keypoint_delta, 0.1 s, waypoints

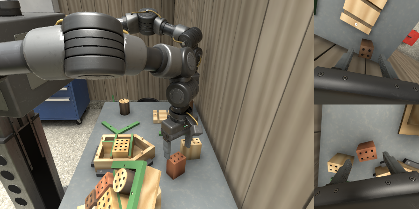R 74 431 482, 0 100 0, -80 0 -60, 79. L 167 432 904, 0 100 0, -29 0 96, 63. Base. Camera 1392, 1 48 88, 100 -1 0

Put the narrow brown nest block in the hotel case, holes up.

R500505500499501501500500500 L500500500501500501500501500 B501500500
